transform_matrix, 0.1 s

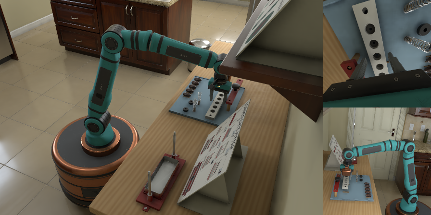R 688 355 52, -1 5 -100, -97 -26 0, 60. Base. Camera 1278 -783 948, -52 60 -61, 75 66 1
matrix: 0.262 -0.965 -0.013 0.688 -0.964 -0.262 0.051 0.355 -0.053 -0.001 -0.999 0.052; gripper: 0.060
base: 0.000 0.000 0.000

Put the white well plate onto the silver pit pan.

matrix: 0.262 -0.965 -0.013 0.688 -0.964 -0.262 0.051 0.355 -0.053 -0.001 -0.999 0.034
